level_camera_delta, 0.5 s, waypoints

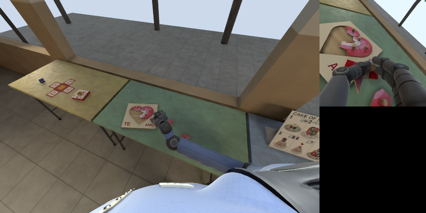R -21 785 566, -21 58 79, 80 -36 48, 3, tips 0 -15 176, 15 7 176, -15 15 179. Base. Head -10 50. Camera 880, 0 77 64, 100 0 0

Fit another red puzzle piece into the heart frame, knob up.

R352503560500476500497t500505499i500500500m500492497 B500500500
